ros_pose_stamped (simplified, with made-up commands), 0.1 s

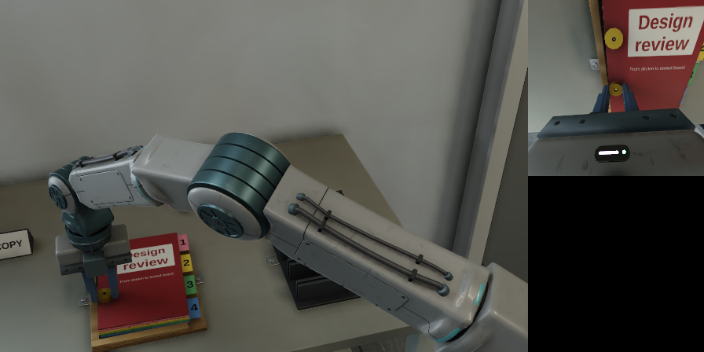R 664 -283 52, 0 0 -100, -94 -33 0, 23. Base. Camera 319 469 848, 7 -81 -59, -100 -8 -2
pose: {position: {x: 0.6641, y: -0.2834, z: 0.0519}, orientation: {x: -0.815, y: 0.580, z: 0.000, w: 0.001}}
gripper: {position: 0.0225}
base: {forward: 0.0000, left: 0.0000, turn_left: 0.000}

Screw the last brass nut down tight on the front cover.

pose: {position: {x: 0.6644, y: -0.2827, z: 0.0518}, orientation: {x: -0.778, y: 0.628, z: 0.000, w: 0.001}}
gripper: {position: 0.0000}
